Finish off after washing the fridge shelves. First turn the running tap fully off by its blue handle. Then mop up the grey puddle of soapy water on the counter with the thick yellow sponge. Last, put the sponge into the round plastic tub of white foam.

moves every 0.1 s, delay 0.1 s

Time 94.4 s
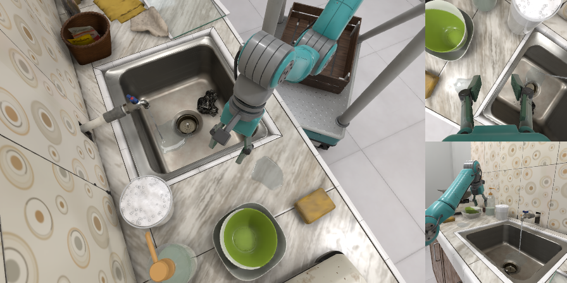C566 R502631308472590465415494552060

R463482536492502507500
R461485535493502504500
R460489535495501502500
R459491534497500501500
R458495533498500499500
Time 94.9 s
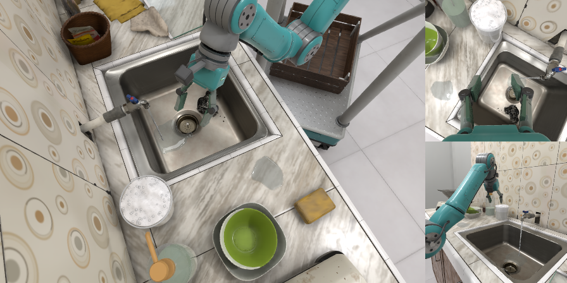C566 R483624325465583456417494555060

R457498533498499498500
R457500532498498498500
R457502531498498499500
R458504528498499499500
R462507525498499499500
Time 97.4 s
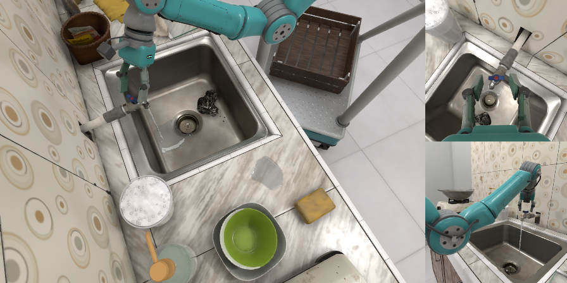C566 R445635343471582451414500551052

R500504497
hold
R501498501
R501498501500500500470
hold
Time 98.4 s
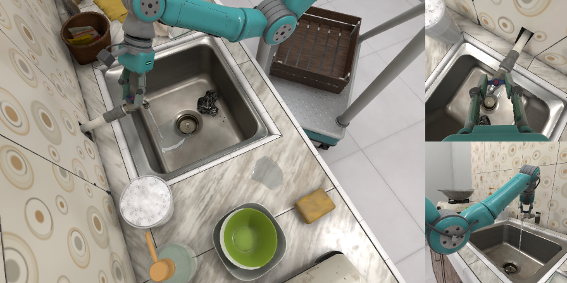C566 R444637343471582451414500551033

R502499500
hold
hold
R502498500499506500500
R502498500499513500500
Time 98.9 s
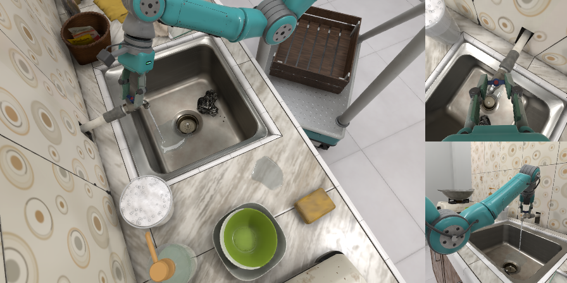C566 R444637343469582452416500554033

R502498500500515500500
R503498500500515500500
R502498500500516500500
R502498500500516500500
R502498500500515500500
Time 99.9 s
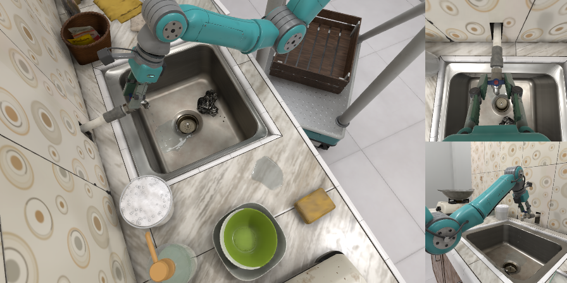C566 R444637343448582476458500591033

R502498500500505500500
hold
hold
R502498500500503500512
hold
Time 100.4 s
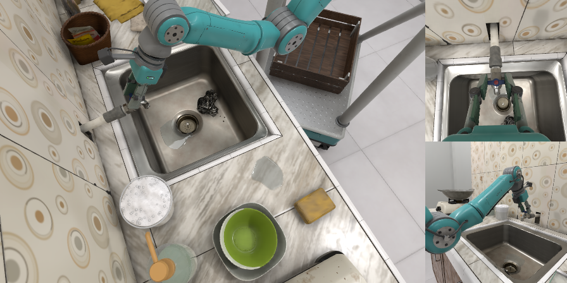C566 R444637343447582477460500592033

hold
hold
R502498500500502500500
hold
R503495502500501500506
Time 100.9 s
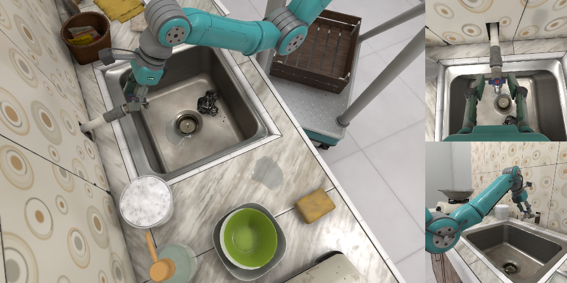C566 R444637342447582478461500592046

R508489503
R517481503500500500508
R528475501
R539477495500499500537
R547486486
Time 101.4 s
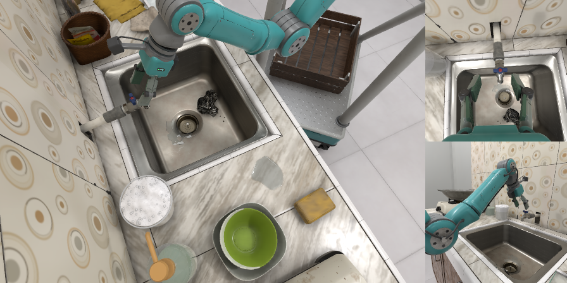C566 R456627342447582478461500592068

R550495480500499499500
R551499476500498499500
R551502475
R551502475501498499500
R551502475
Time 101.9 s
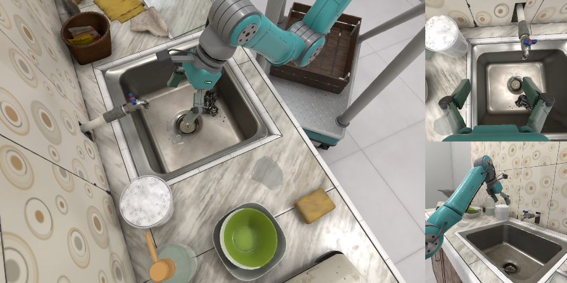C566 R483627329448582477459500591096

R551502475500498499500
R550502475500498499500
R550501476
R550501476500498499500
R549502475
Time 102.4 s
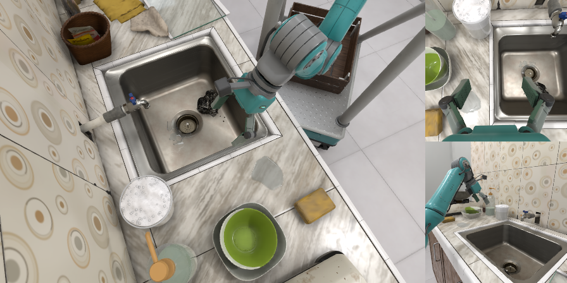C566 R510629314450583475456500590096

R549502475500498499500
R550503476
R549505476500498499500
R549508476
R548510477
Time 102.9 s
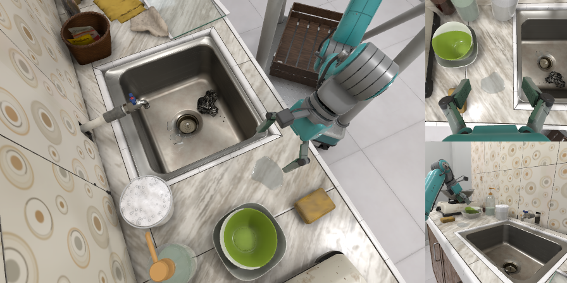C566 R536632300451583474454500589096

R548513477500499499500
R547516477500498499500
R546519477
R543522479500499500500
R538524482
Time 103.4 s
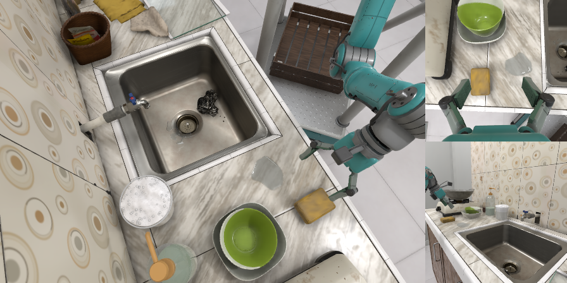C566 R561642286452584474452500588096

R530521486
R522516490
R513510495
hold
hold
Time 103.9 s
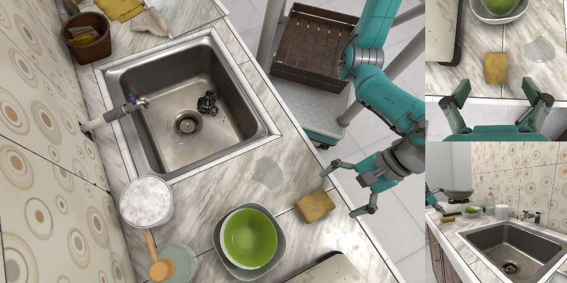C566 R571650281452584474452500588096

R500498501
hold
hold
hold
R498499501
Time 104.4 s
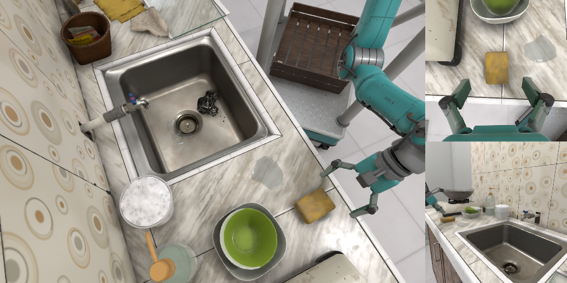C566 R572650281452584474452500588096

R498499502
hold
hold
R495505498500500500492
R491513496
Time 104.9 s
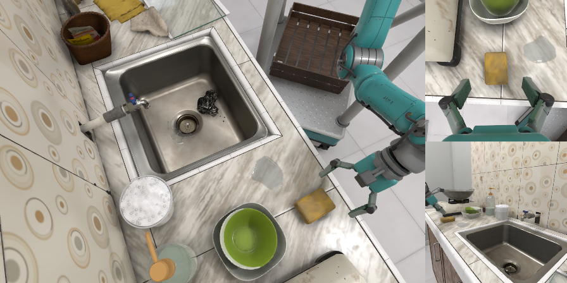C566 R570651281452584474452500588096

R487520494
R486524493
R488520494
R492513496
R495505498
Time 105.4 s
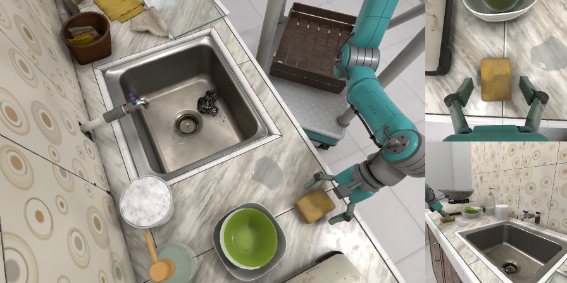C566 R564662277452584474452500588088

hold
R500498501
R501499501500500500460
R501499501500500500460
R500498501500500500460
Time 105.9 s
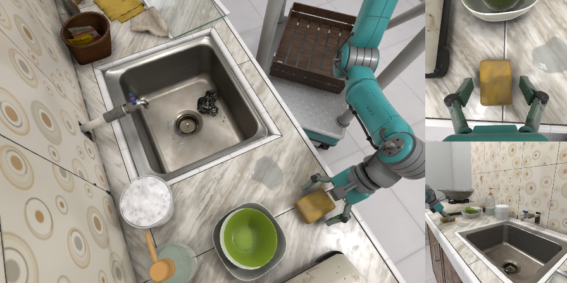C566 R563662277452584474452500588088

hold
R500499501500500500460
R500499501500500500466
hold
hold
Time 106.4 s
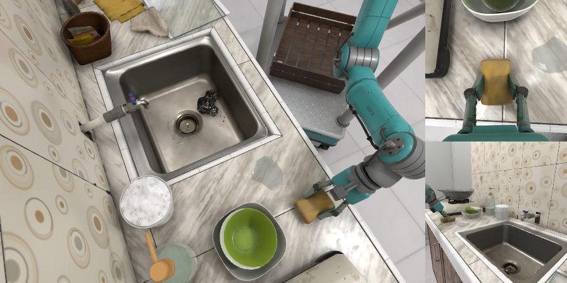C566 R563662277452584474452500588042

hold
hold
R497494503500499500500
R493487506500498500500
R484484513500494500500
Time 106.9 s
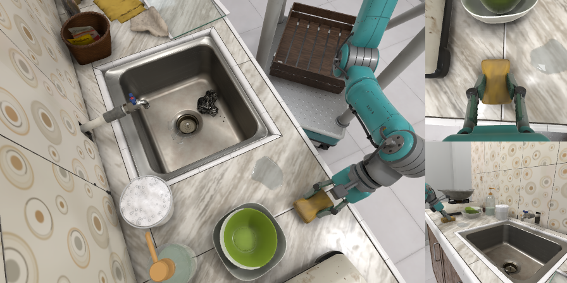C566 R562660278452584473451500587042

R475484520500490500500
R467491525500487500500
R464499527500486500500
R469508524500488500500
R477514518500491500500
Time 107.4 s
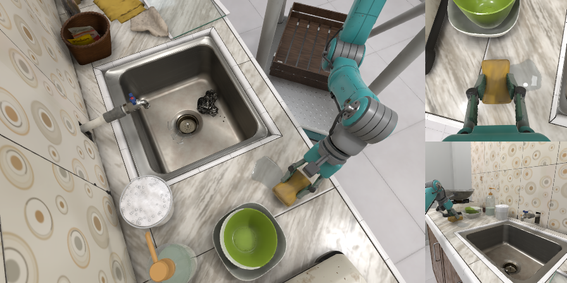C566 R546657291460584463432500574042

R486515512500495500500
R493511506
R498506503
hold
hold
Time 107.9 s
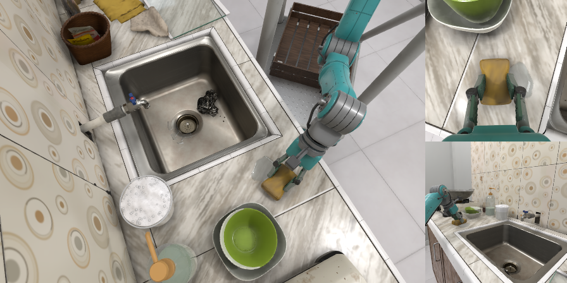C566 R542662294462584461429500570042

hold
R496501505
R492501509
R489501512
R488501512
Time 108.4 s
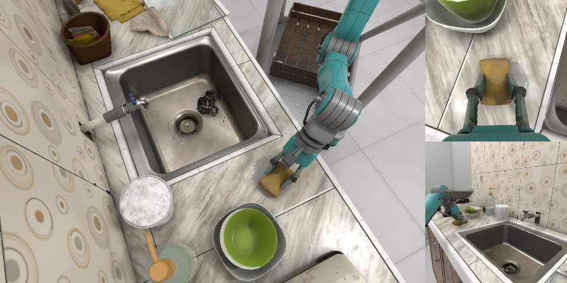C566 R540662296462584461429500570042

R488500512
R488500513
R488501513
R488501513
R488500512
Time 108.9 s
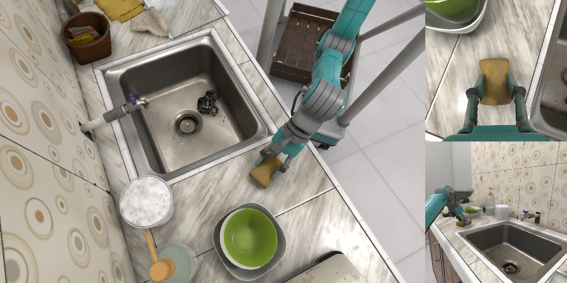C566 R533663303462584461429500570042

R490500511
R494501507
R498501503
hold
hold
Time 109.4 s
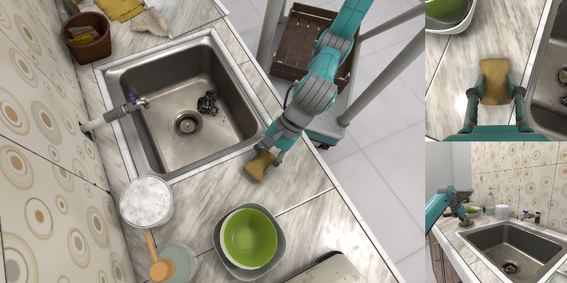C566 R530662306462584461429500570042

R497494500
R493485498
R489473496
R485463494
R481457492
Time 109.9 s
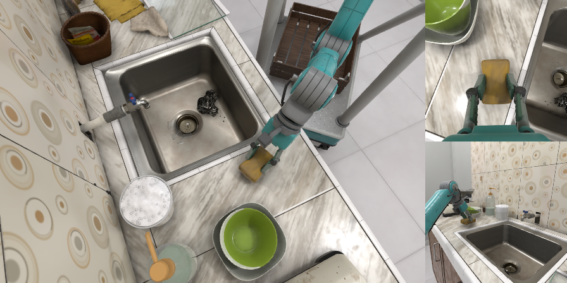C566 R525652304462584462429500571042

R477455490
R472457488
R468460487499500501500
R464466485
R460471483499500501500
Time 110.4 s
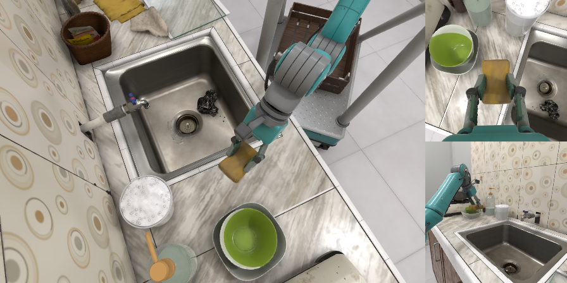C566 R511633298461584461429500571042

R457479481
R455487481499499501500
R454493480498499502500
R453497480
R452500480498500502500
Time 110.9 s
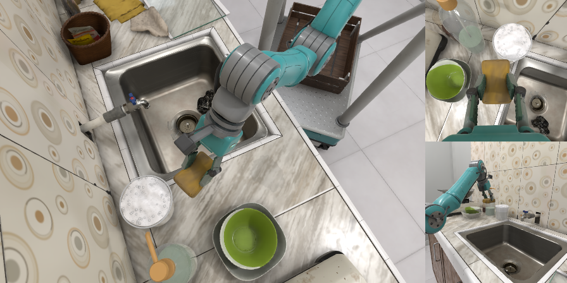C566 R484625287461583460428500570042

R453502480
R457503482
R463504484499499501500
R472504488
R481504492499500501500
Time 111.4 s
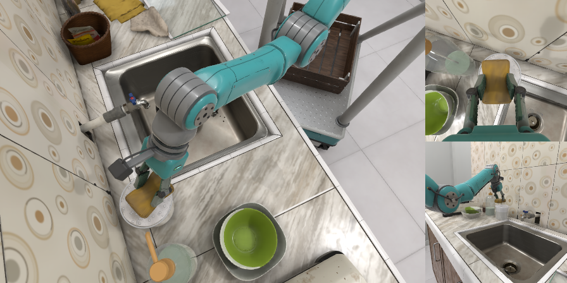C566 R462627278460582458428500569042

R492502496
R499500499
hold
hold
hold
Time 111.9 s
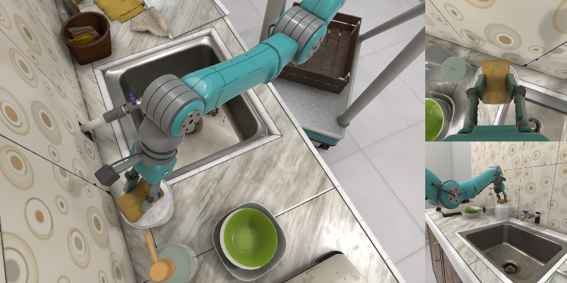C566 R459628277459581458428500569042

hold
R502499500
R503499500
hold
hold
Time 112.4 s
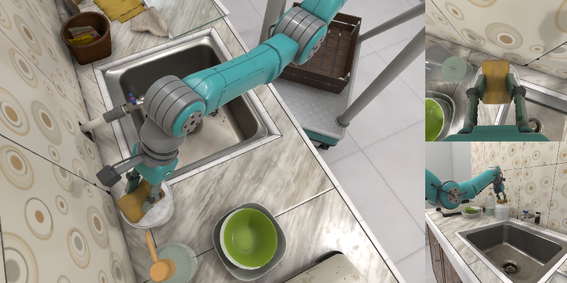C566 R460628276459581458428500569042

hold
R501505501
R500512502
R500517502
R500518501
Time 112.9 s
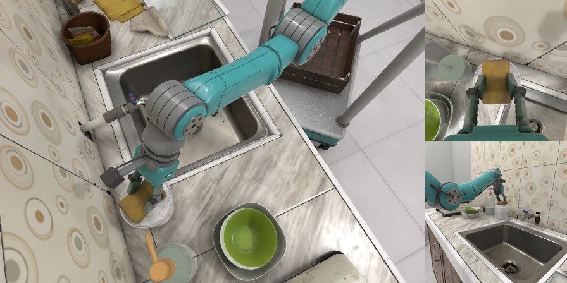C566 R459633277459581458428500569042

R501517501
R501514501
R501512501
R501510501
R501509501
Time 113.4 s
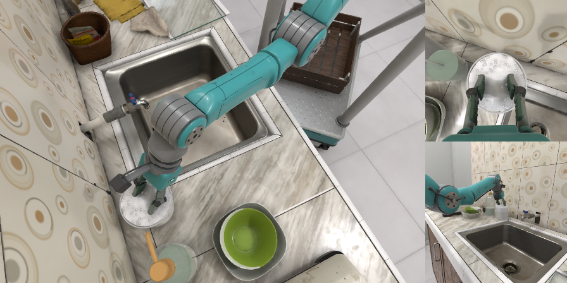C566 R460641277459581458428500569042

R501508501
R501504501
hold
hold
hold
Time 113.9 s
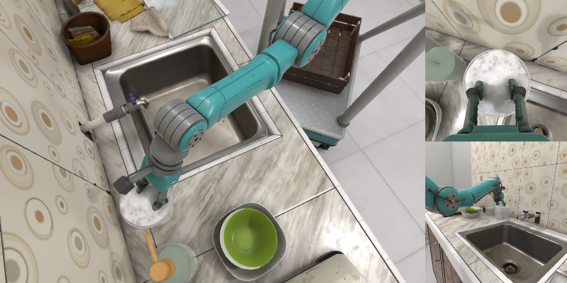C566 R460644277459581458428500569042

hold
R500499501
hold
R500498501
hold
